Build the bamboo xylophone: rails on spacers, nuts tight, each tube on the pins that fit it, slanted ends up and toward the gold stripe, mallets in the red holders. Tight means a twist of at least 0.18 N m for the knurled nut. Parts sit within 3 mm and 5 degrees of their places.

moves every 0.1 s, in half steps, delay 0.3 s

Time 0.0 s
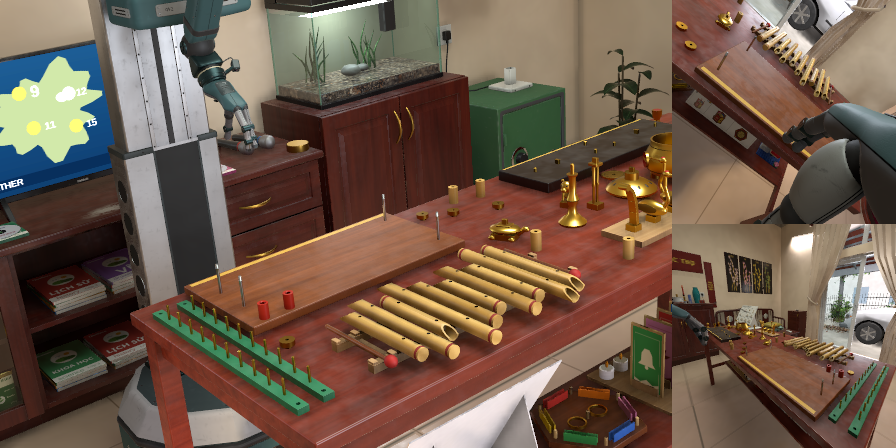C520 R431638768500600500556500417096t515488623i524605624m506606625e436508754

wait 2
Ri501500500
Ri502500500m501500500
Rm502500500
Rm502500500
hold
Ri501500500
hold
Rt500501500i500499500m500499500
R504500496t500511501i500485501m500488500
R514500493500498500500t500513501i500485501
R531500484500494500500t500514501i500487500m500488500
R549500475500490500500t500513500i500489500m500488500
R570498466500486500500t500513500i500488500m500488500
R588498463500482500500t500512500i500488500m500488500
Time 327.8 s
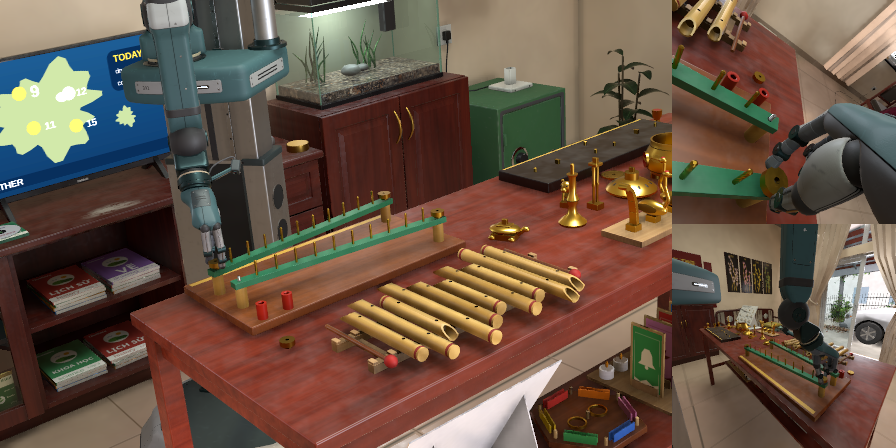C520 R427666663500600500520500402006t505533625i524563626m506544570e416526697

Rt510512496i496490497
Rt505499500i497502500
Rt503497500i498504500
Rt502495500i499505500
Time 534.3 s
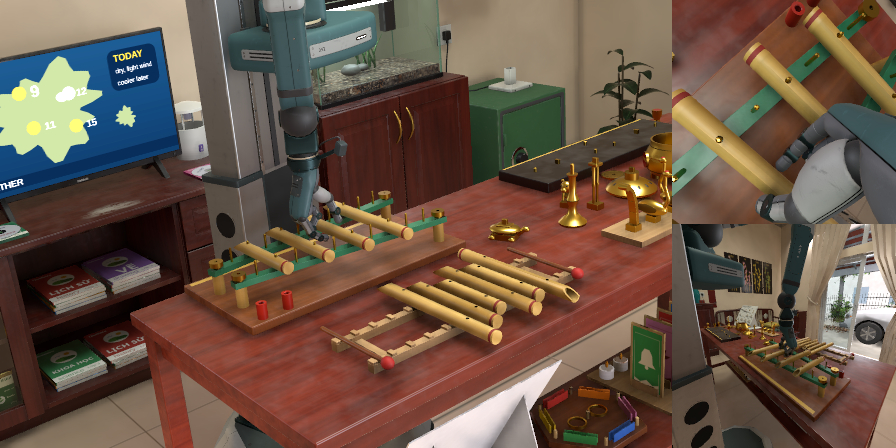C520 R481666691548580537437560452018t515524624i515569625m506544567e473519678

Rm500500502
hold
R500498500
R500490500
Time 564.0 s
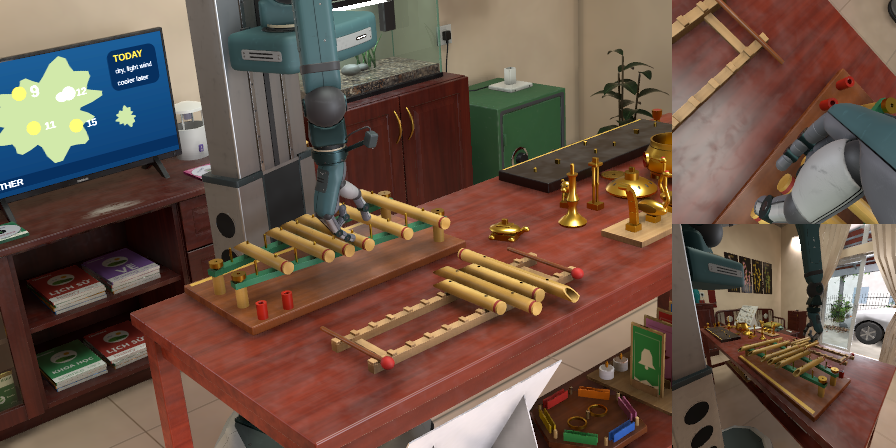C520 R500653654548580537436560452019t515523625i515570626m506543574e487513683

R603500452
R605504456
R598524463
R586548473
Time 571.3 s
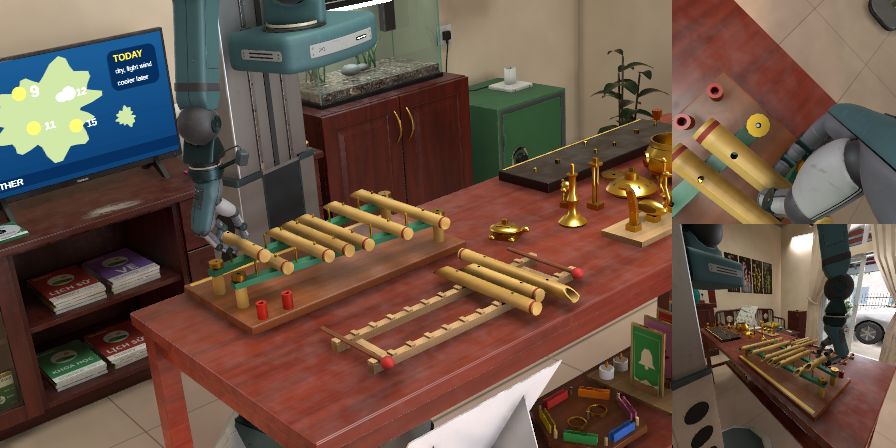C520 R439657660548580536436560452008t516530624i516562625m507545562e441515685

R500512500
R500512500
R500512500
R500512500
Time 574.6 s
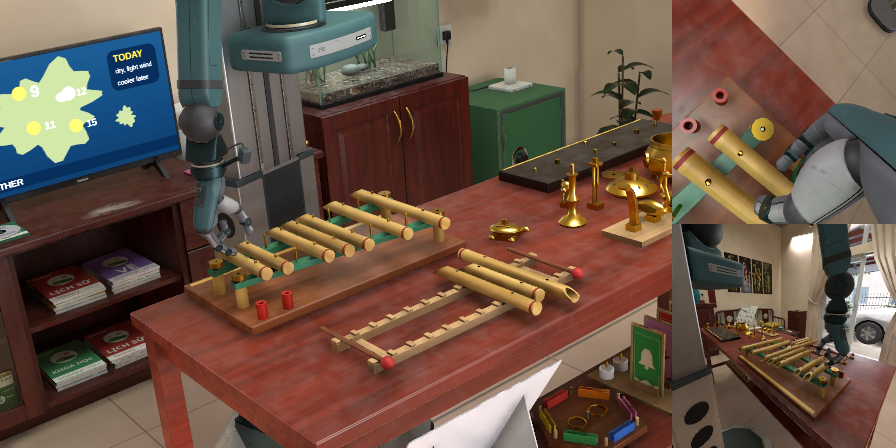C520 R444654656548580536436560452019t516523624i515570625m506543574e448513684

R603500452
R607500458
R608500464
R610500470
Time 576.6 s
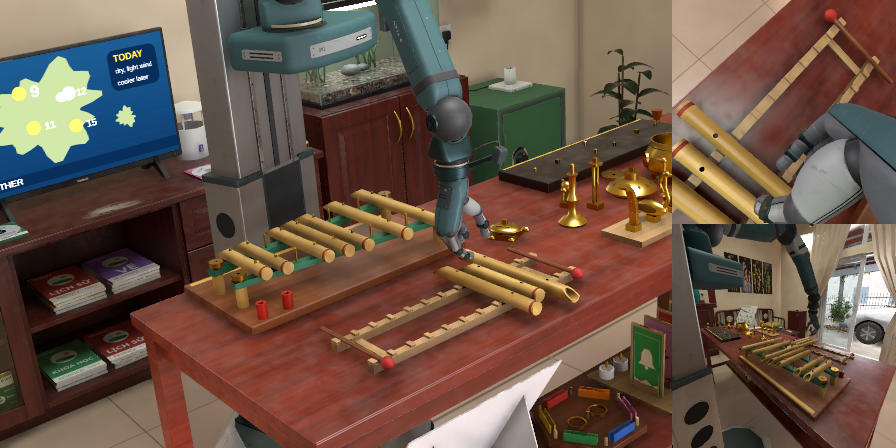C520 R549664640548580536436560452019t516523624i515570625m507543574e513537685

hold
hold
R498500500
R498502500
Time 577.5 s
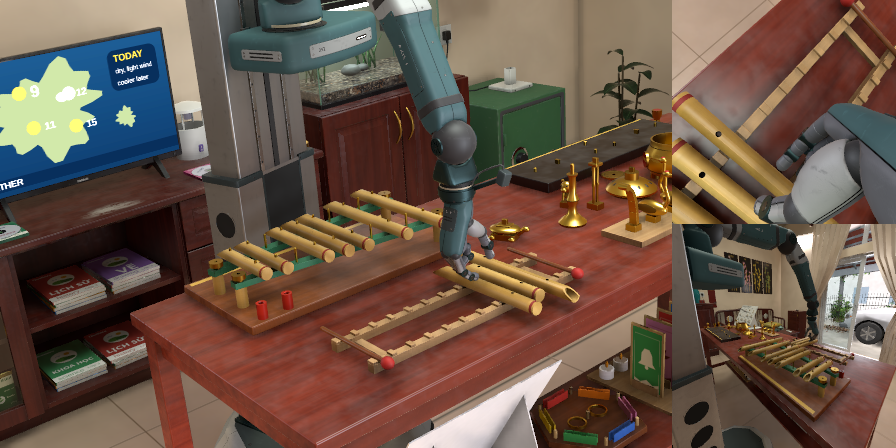C520 R550671640548580536436560452019t516523624i515570625m507543574e513543685

R500528500
R500516502
hold
R500500500
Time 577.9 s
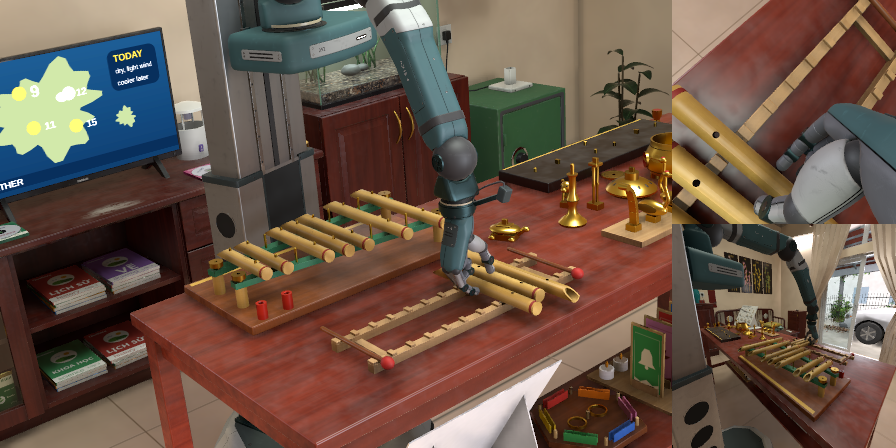C520 R550678641548580536436560452019t516523624i515570625m507543574e513549684

Rt499504500i500496500
hold
Rt499504500i500496500
Rt500504500i500495500
hold
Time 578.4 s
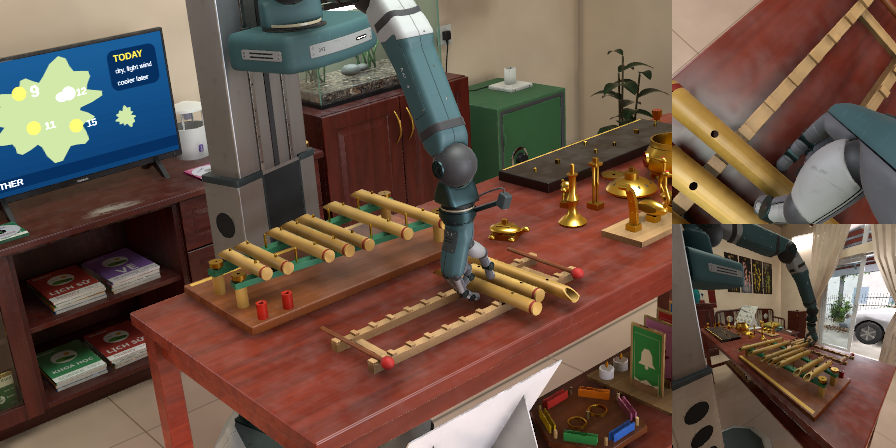C520 R550681641548580536436560452018t516524624i515569625m507543574e514551684

Rt500504500i500495500
Rt500502499
Rt501509497i502490497m500500497
Rt502516495i503484494
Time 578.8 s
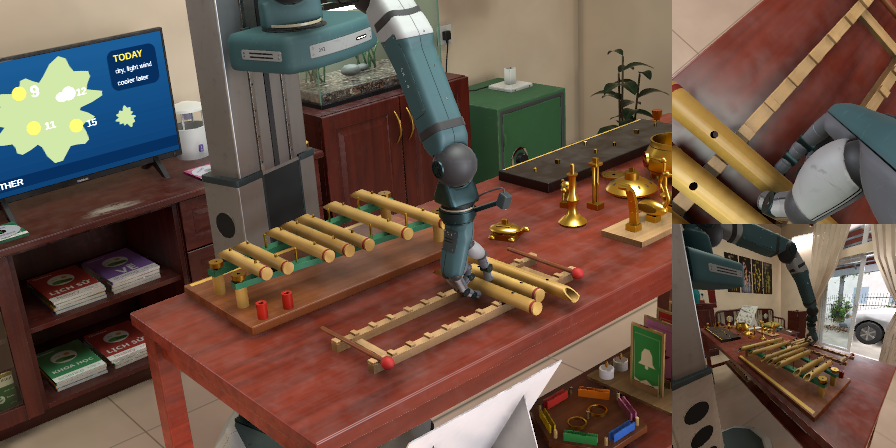C520 R550680641548580536436560452010t515528624i515564626m507543574e514551684

Rt502517495i503484494m500500497
Rt501518495i502484494m500500497
Rm500500497
Rt502518495m500500497
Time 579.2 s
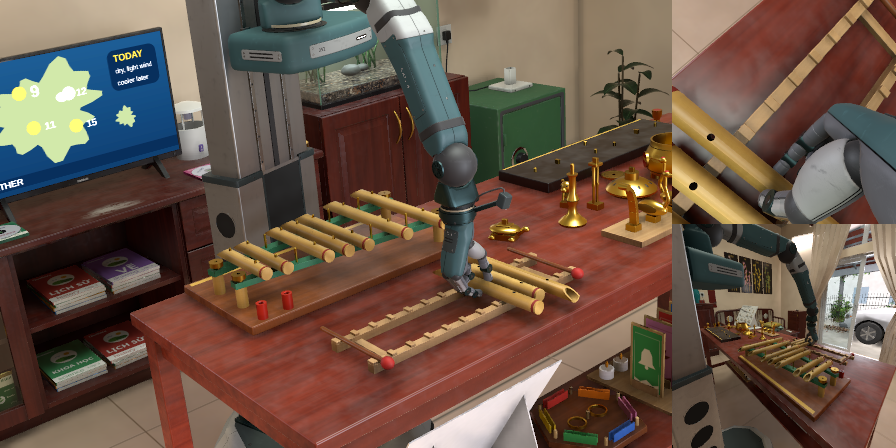C520 R550681641548580536436560452008t515529624i516561625m507543572e514551684

Rm500500497
hold
Rm500500497
R500490500
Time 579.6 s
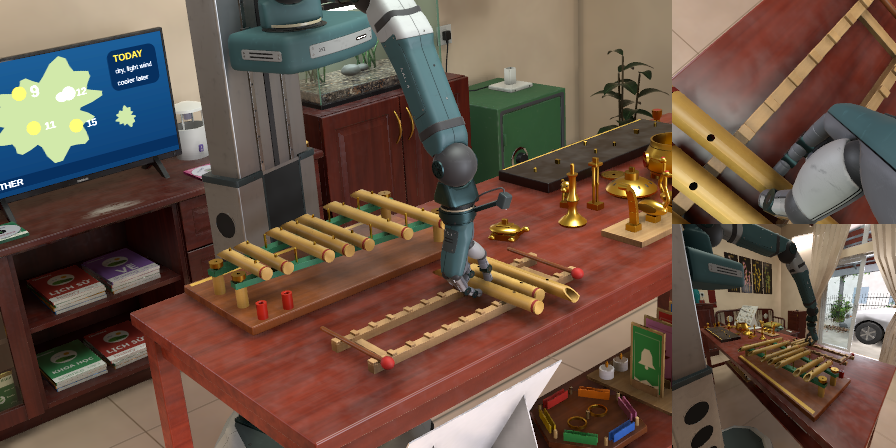C520 R550680641548580536436560452008t515530624i515561625m507544568e514551684

R500476500m500500497
R500452500
R498430502
R488410505m500501499
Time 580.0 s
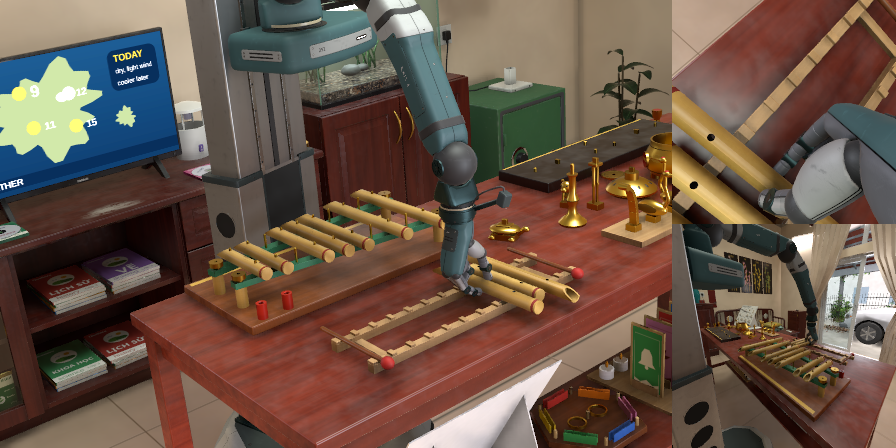C520 R550678641548580536436560452008t515530624i515562625m507544565e514548684

R473402515
R448414531
R425438548502498500500
R410468561
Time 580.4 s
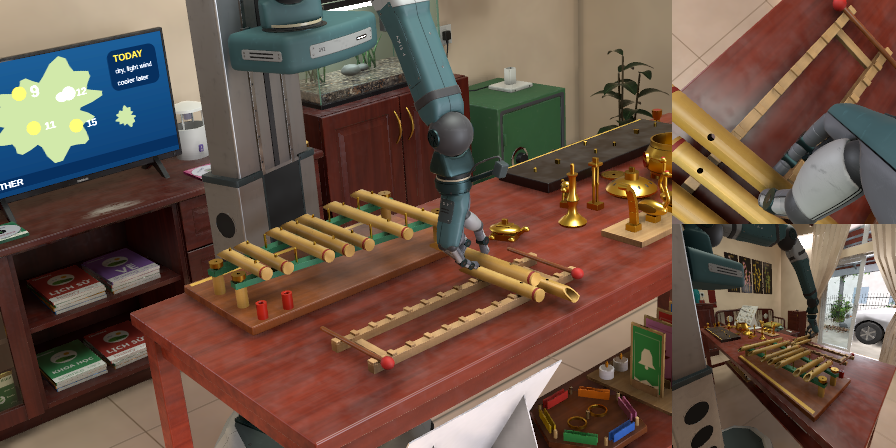C520 R548664641548580536436560452008t515530624i515562625m507544563e513537685

R408488565502498500500
R410498571
R412500573502498500500
R414500577
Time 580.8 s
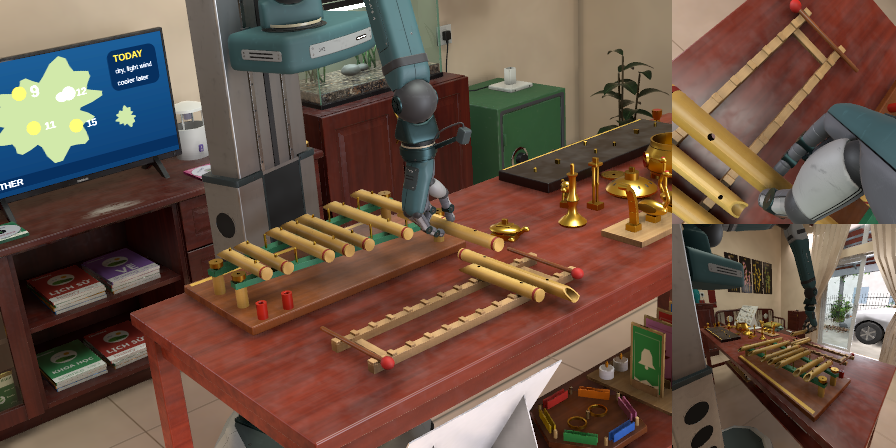C520 R530653653548580536437560451008t515530624i515562625m507545563e504515688

R417500579
R421500584
R423500588
R427500588
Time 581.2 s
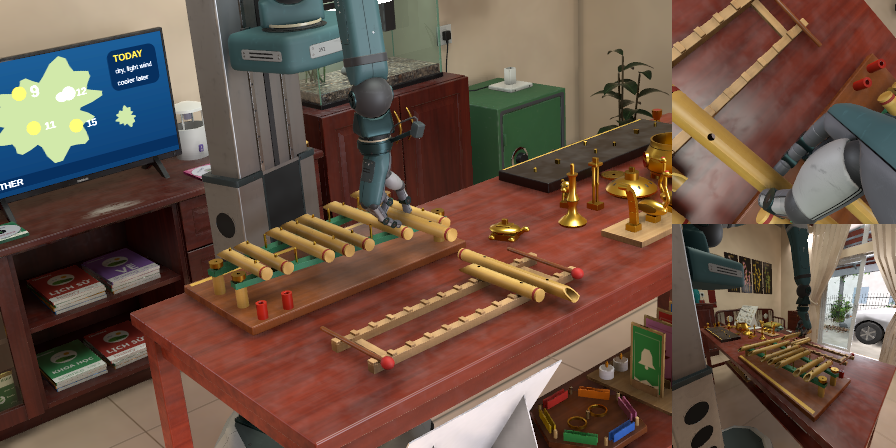C520 R512653669548580537437560451008t515530624i515562625m507545563e496508688

R431500588
R441500583
R456502570502502500500
R473510545
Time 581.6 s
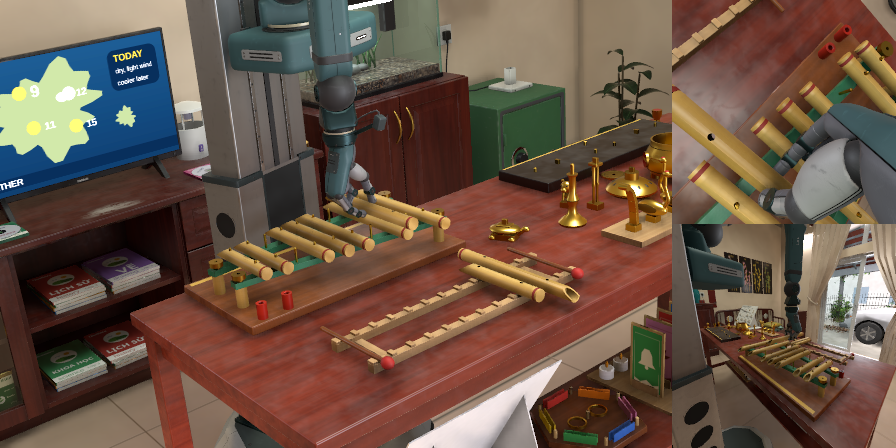C520 R497653687548580537437560451008t515530624i515562625m507545563e487506687

R487518521
R496514506500500500500
hold
R500500500
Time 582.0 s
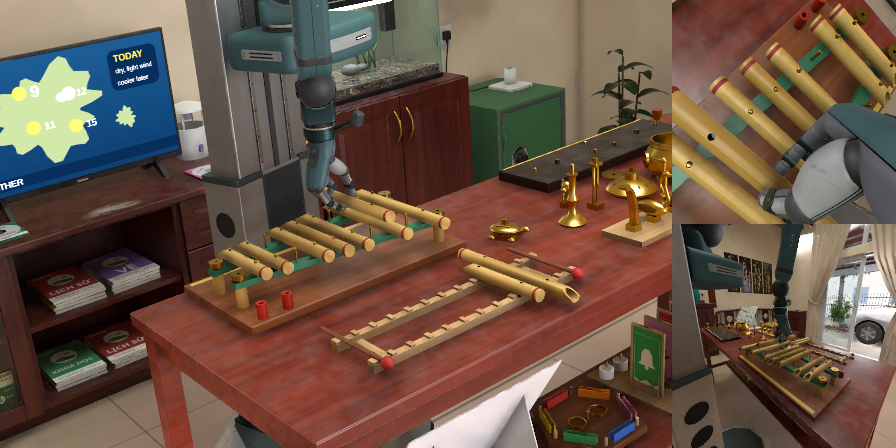C520 R490655697548580537436560452008t515530624i515562625m507545563e483508685

hold
hold
R498504500
R498510502500502500500
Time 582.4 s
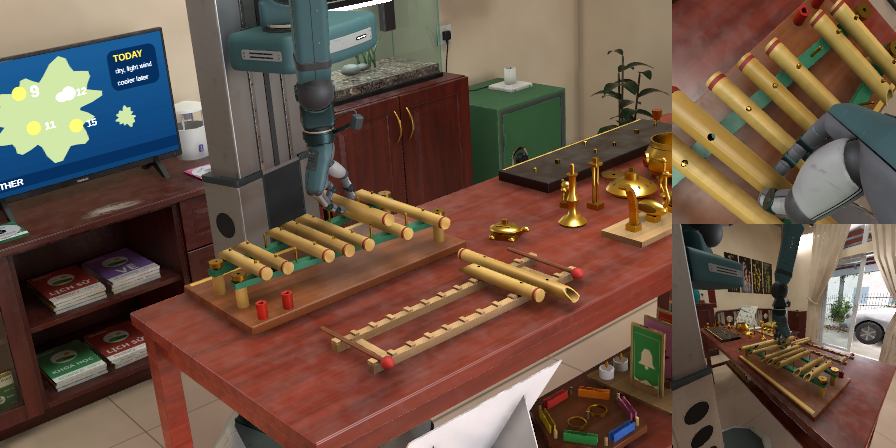C520 R490656697548580537436560452008t515530624i515562625m507545563e483509684

R498512502
R498512500
R500512500
R500512500
R500510500
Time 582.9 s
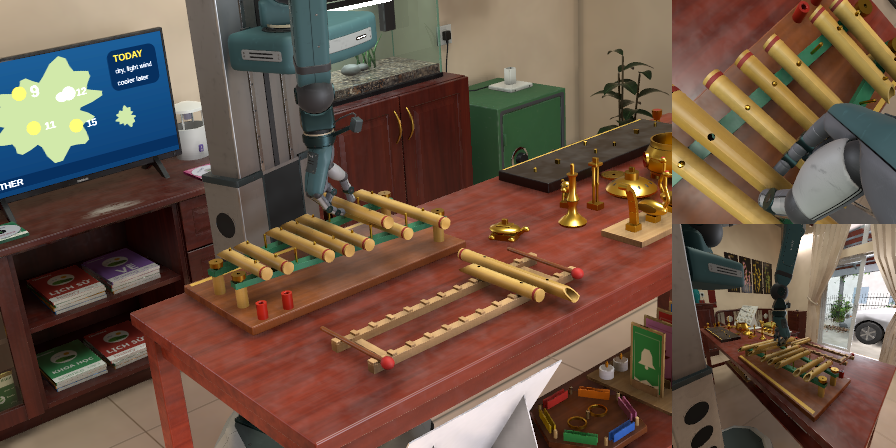C520 R490657698548580536436560452008t515530624i515562625m507545563e483511683

R500510500
R500510500
R500508500
hold
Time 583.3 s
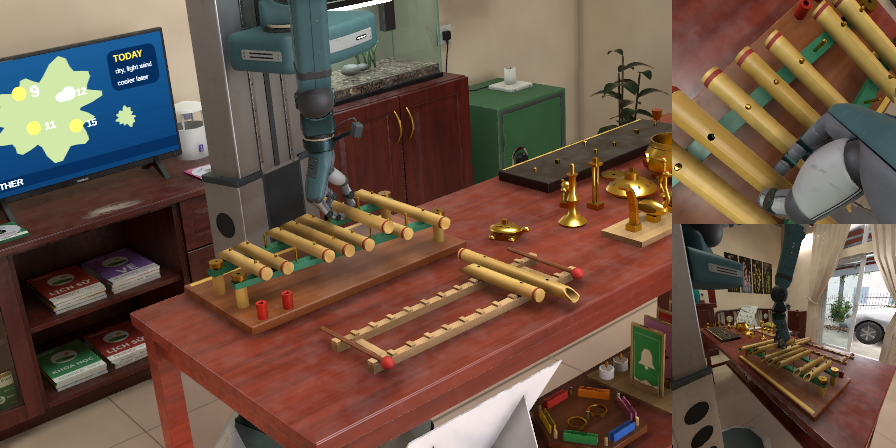C520 R490660697548580536436560452008t515530624i515562625m507545563e483514682

hold
hold
R500496500t502515496i502487496
R498494498t501506498i501494498
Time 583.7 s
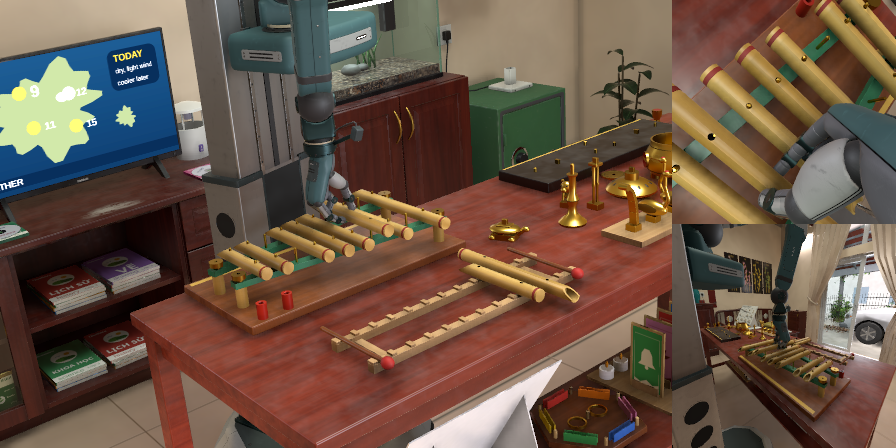C520 R490661697548580536436560452008t515530624i515562625m507545563e483515681

R498492498t500499500i500501500
R498490498
R498488498t500498500i500502500
R496488498t500496500i500504500
Rt500495500i500506500m500501503
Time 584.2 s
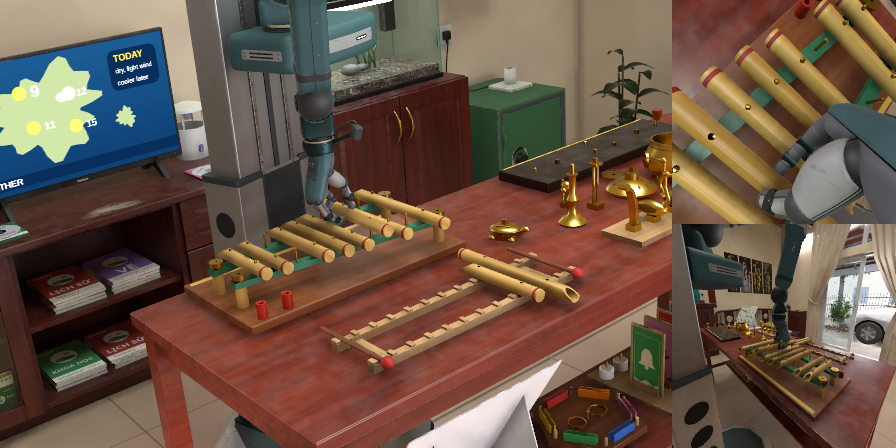C520 R489660697548580536436560452010t515529624i515563625m507545563e482513682

Ri500505500m500500506
hold
Rm499500506
R500498500i500501500m499499505
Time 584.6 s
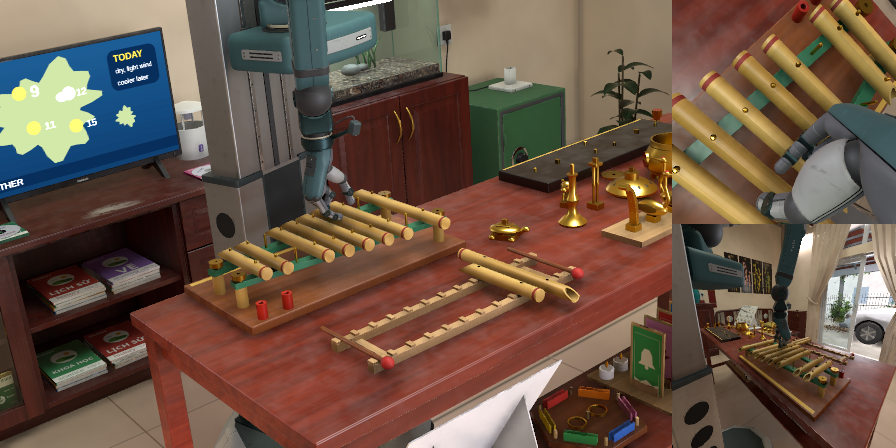C520 R489658697548580536436560452015t515525624i515567625m507545564e482512682

R500490500
R502480498m500499503
R515474481
R530476460
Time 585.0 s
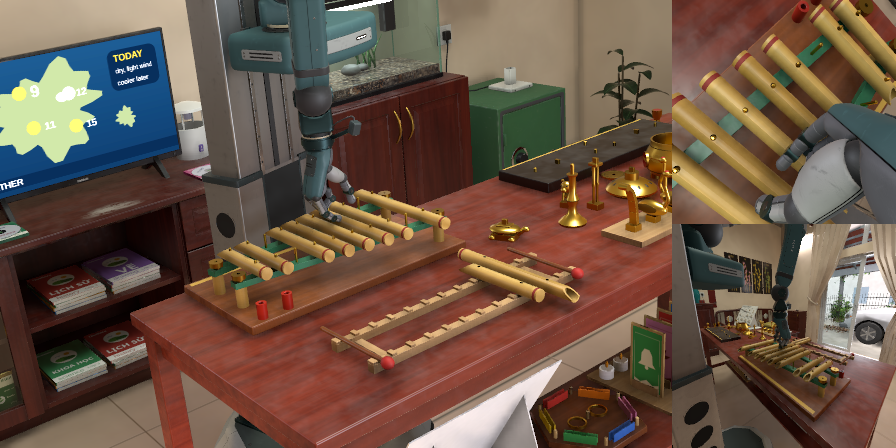C520 R489658697548580536436560452018t515524624i515570625m506544572e482511683

R550486435500498500500
R565494420
R575500416
R579500418
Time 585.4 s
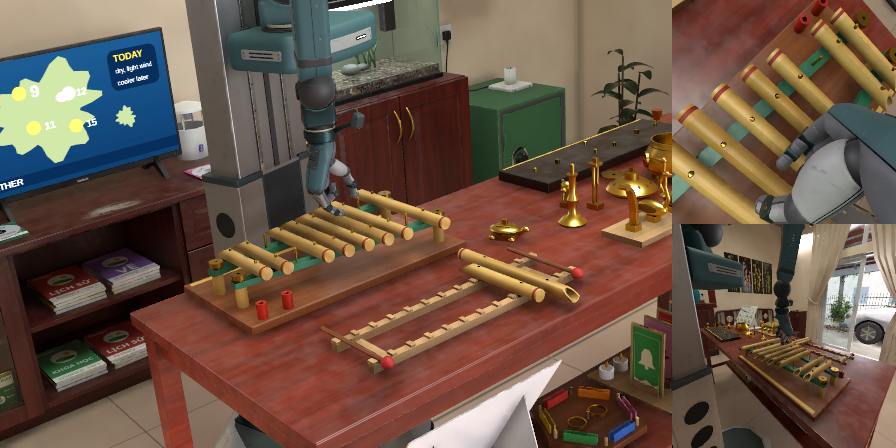C520 R493653691548580536436560452018t515524624i515571625m506543574e486506687

R582500423
R588500427
R592500431
R594500435
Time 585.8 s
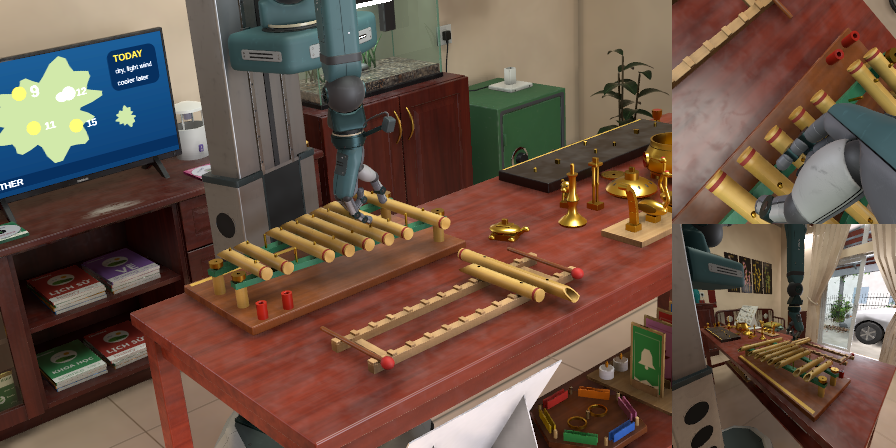C520 R506653677548580537436560452018t515524624i515571625m506543574e493507688

R596498439
R597500443
R599500447
R601506452
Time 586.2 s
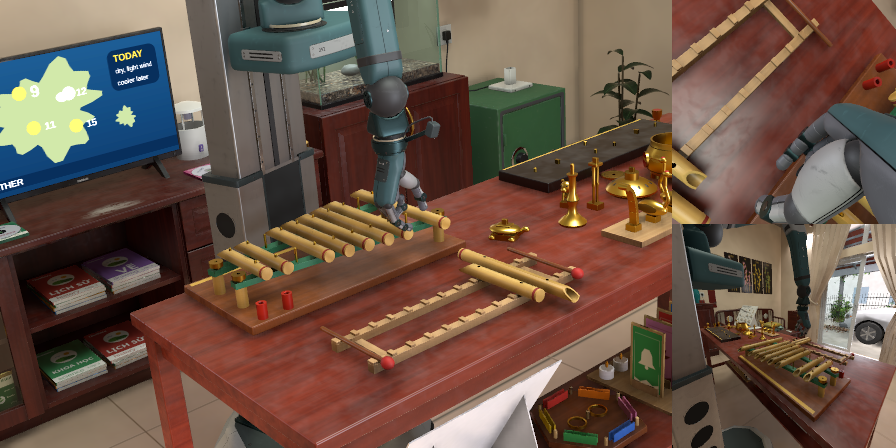C520 R528653661548580537436560452018t515524624i515571625m506543574e505513689

R594526459
R582548469
R553564481
R525570491
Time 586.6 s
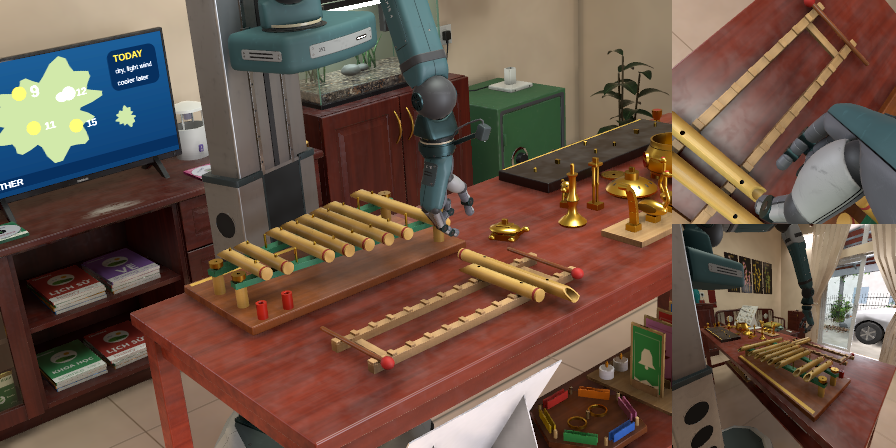C520 R546653651547580537436560452018t515524624i515571625m506543574e512520690

R504556498
R500536500
R500516500
R498506500500502500500
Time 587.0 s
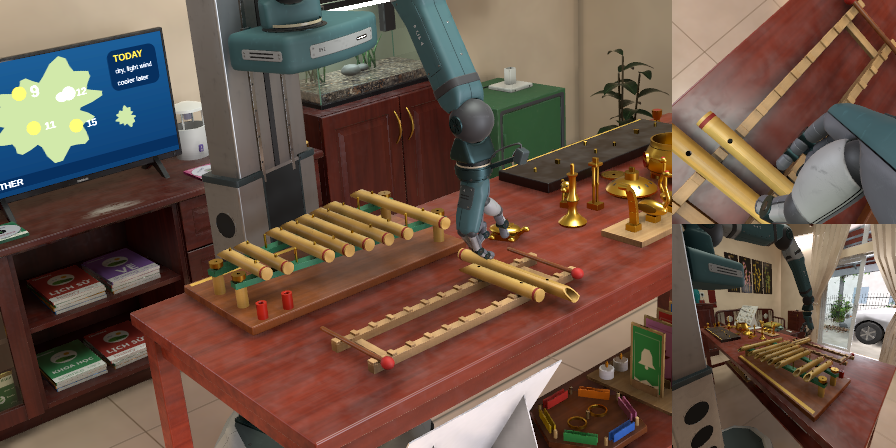C520 R558667647547580537436560452018t515524624i515571625m506543574e518539688

hold
hold
R500510500
R500522500498500498500
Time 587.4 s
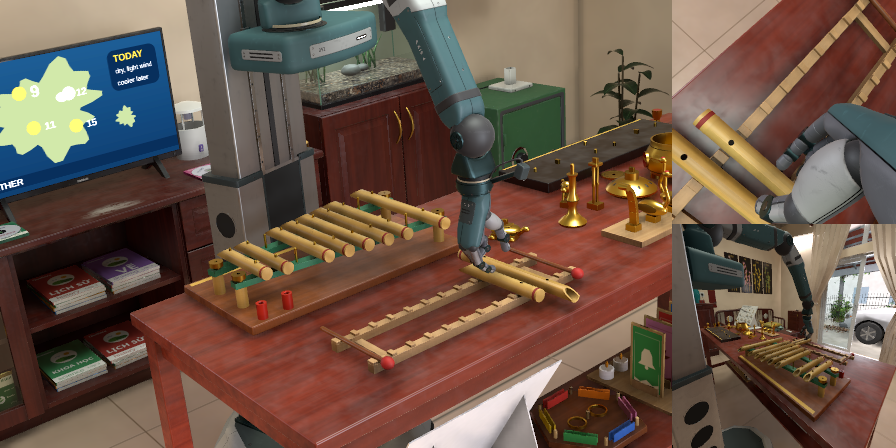C520 R558670647548580537436560452018t515524624i515571625m506543574e519540688

R500536500
R498542500
R498540500
R500530500
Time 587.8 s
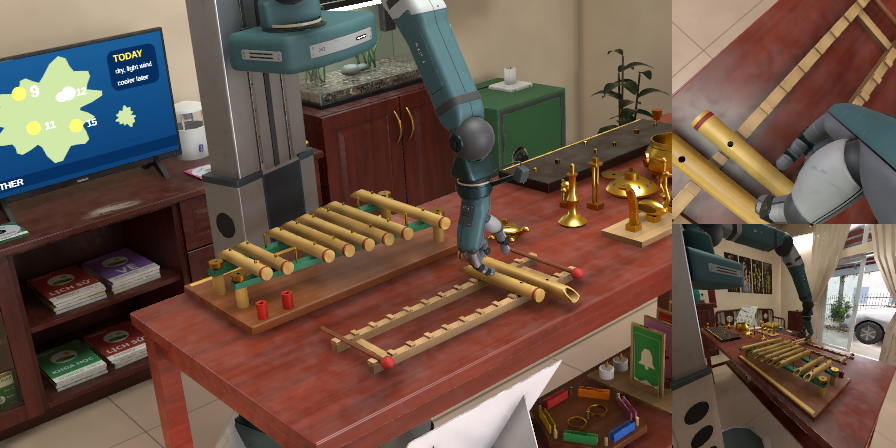C520 R558673647548580536436560452018t515524624i515571625m506543574e519544688

R500516500
hold
hold
Rt500504500i500496500
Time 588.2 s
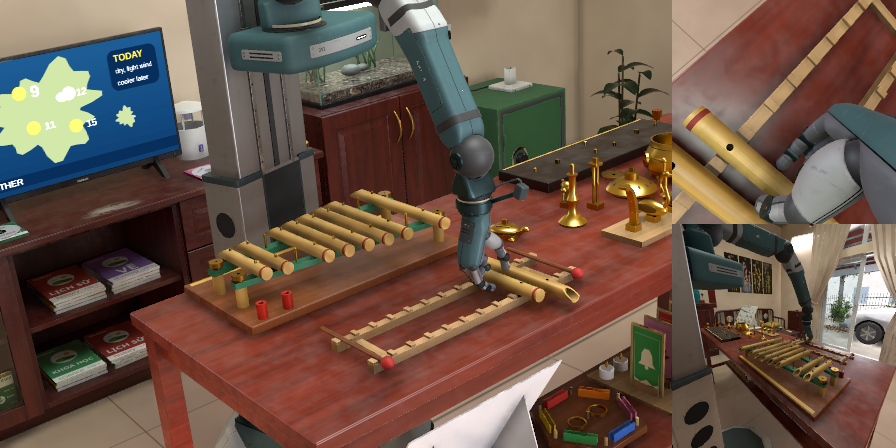C520 R558680647548580536436560452018t515524624i515571625m506543574e519550688

hold
Rt500504500i500496500
Rt500503500i500496500
Rt500503500i500496500
Rt500503500i500496500
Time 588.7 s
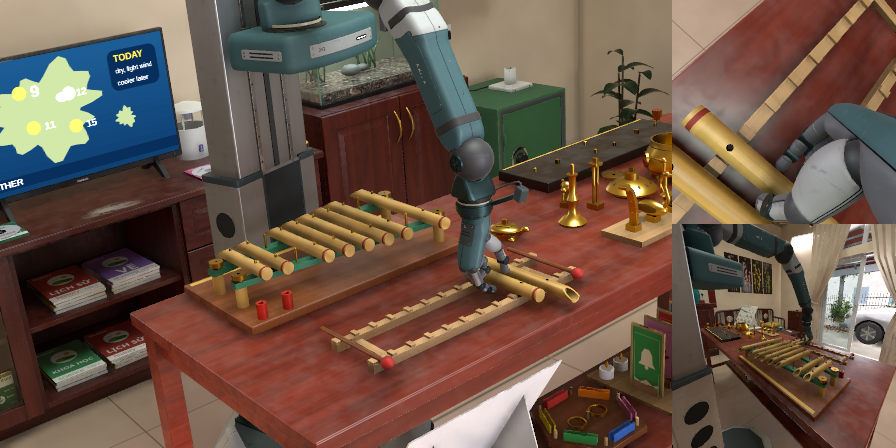C520 R558681647548580536436560452014t515527624i516568625m506543574e519550688

Rt500501500i500498500
Rt500508498i501492498m500500498
Rt501515495i502485495m500500497
Rt501517494i502484494m500500497
Rt501518495i502483494m500500497
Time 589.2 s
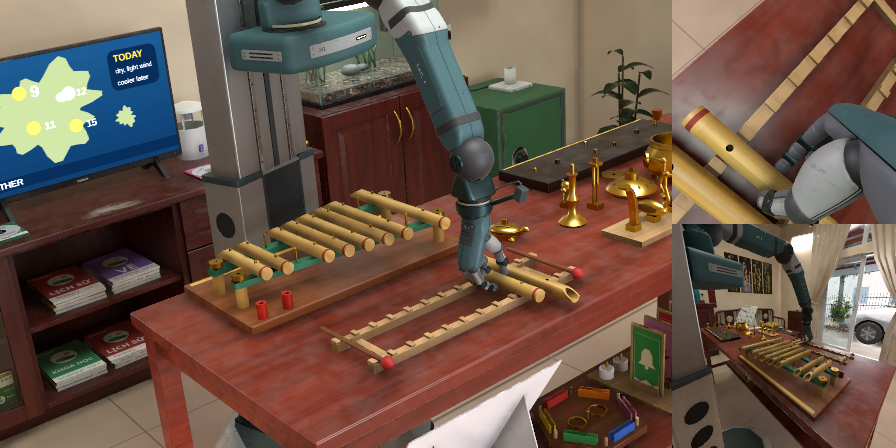C520 R558680647548580536436560452010t515529624i516564625m506543574e519550688

Rm500500497
Rt502517495m500500497
Rm500500497
hold
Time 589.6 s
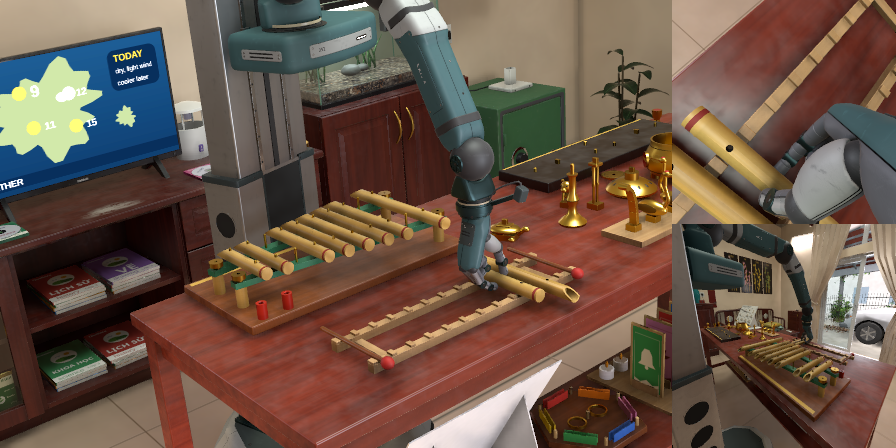C520 R558680647548580536436560452008t515530624i515563625m506543570e519550688

R500498500m500500497
R500488500
R500476500m500500497
R500452500
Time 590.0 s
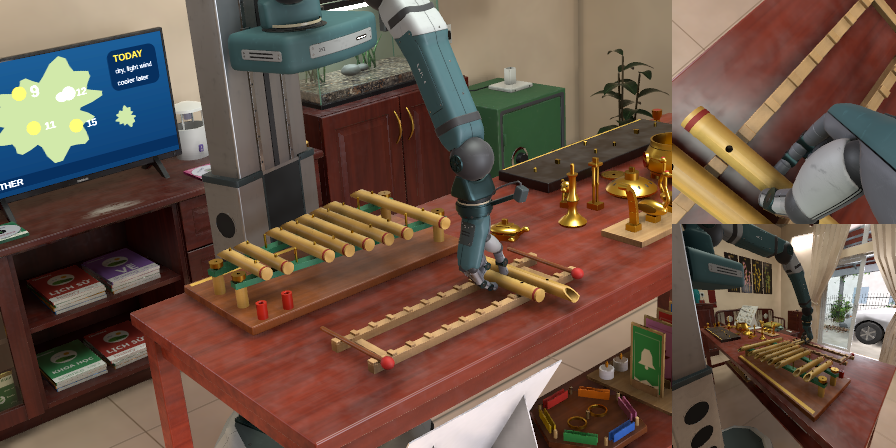C520 R558680647548580536436560452008t515530624i515563625m506543567e519550688

R498428500
R484408497m500501499
R464404492
R435418488
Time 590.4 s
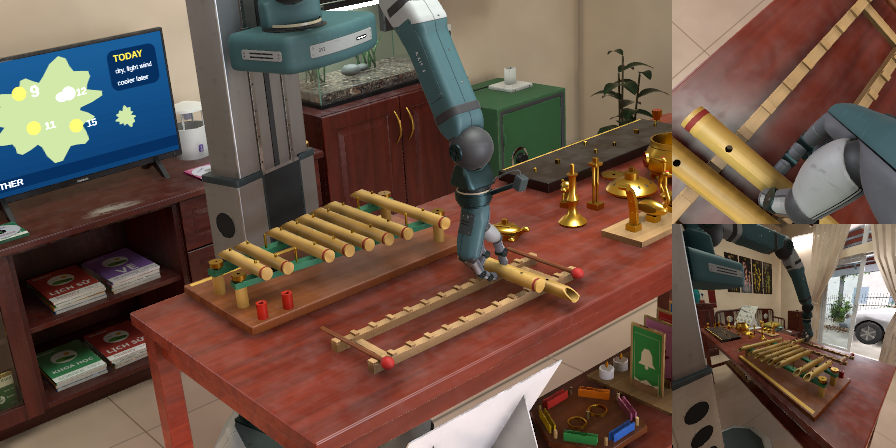C520 R558671647549580536436560452008t515530624i515563625m506543564e518541688

R409442487
R393468488
R386486492
R384496497
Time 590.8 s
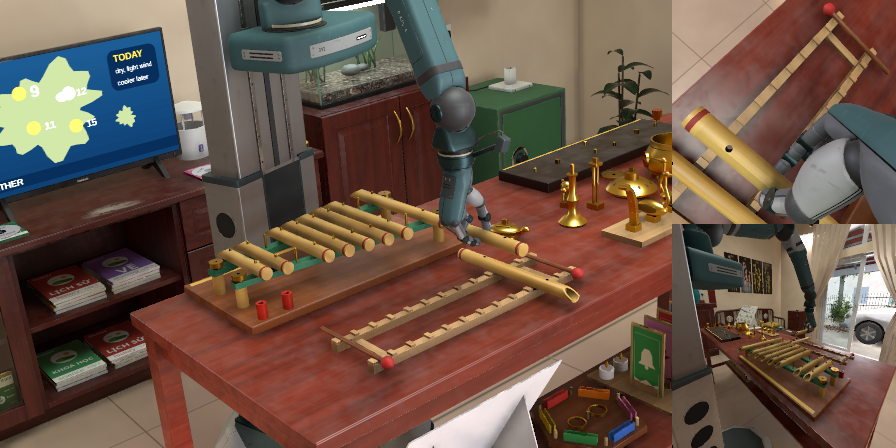C520 R548656645549580535436560452008t515530624i515563625m507544563e514527688

R384500503
R383500509
R385500518
R384500524
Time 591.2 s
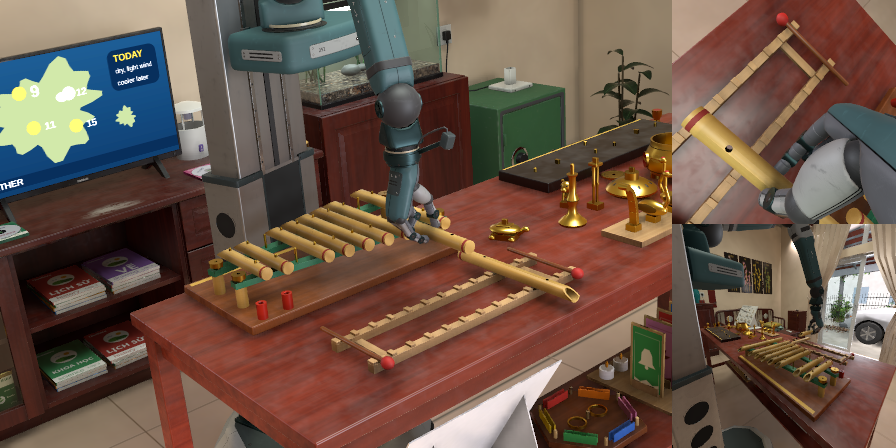C520 R522653643548580536436560452008t515530624i515563625m507544563e497517684

R386500530
R388500534502500500500
R392500540
R395500548
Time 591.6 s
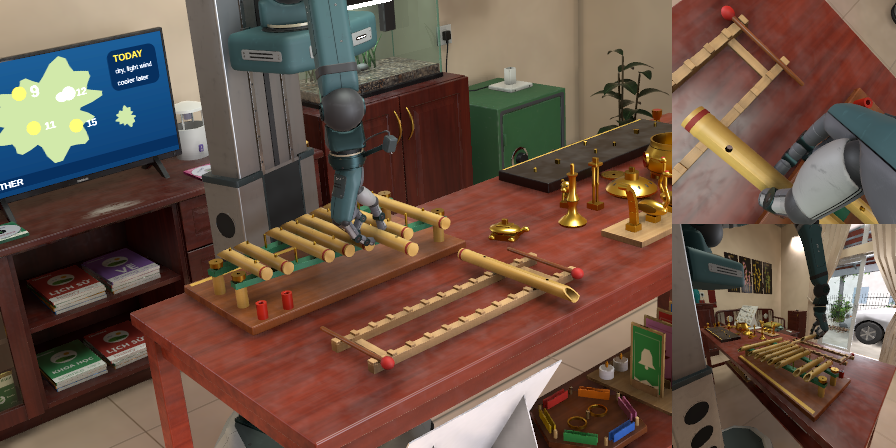C520 R501653647548580536436560452008t515530624i515563625m507544563e487514682

R399500554
R402500563500498500500
R406500565
R420500564
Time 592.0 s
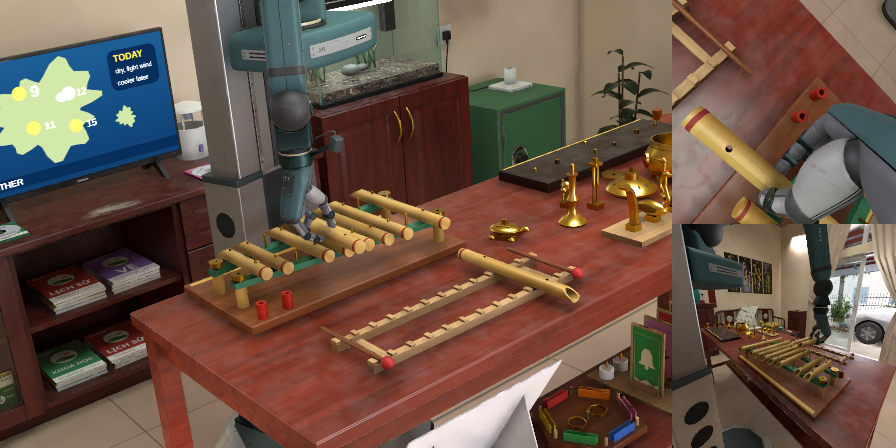C520 R476653657548580536436560452008t515530624i515563625m507544563e468510683

R439504557
R464510536
R483516517
R494514506
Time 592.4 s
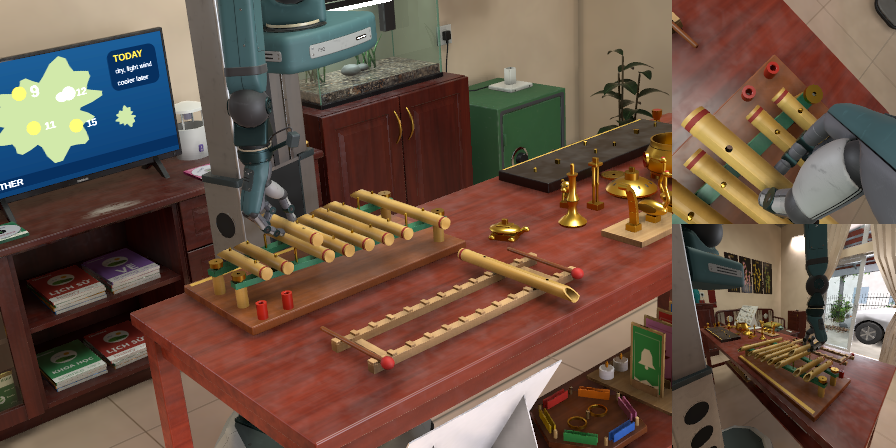C520 R459653670548580536436560452008t515530624i515563625m507544563e454508686

hold
hold
hold
R502502498
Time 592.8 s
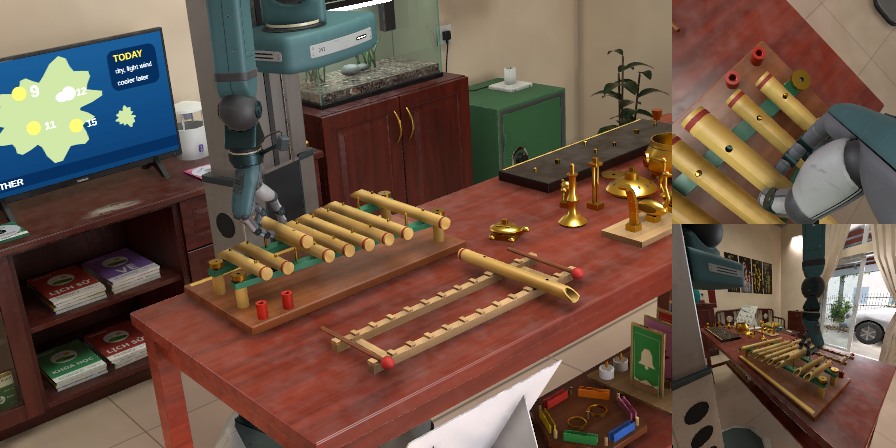C520 R456656672548580537436560452008t515530624i515563625m507544563e451510685

R500506498
R500510500
R498510500
R500512500
